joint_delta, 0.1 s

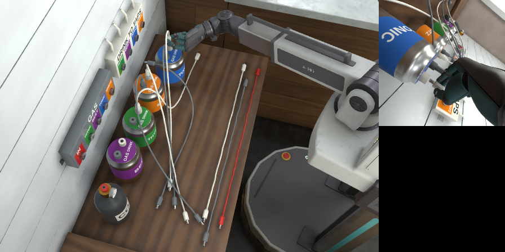R joints 15 74 141 89 -68 168, 781 11 987, 95 29 -13, -29 96 -4, 12, tips 16 31 122, 23 59 122, 6 56 123, -8 29 64, -17 31 56. Torso joints 709. Base. Camera 168 864 2155, 26 -42 -87, -85 -53 0

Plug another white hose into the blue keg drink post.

R496511495456517498489t502518493i499495499m500490496r500500499l501500501 B500500500
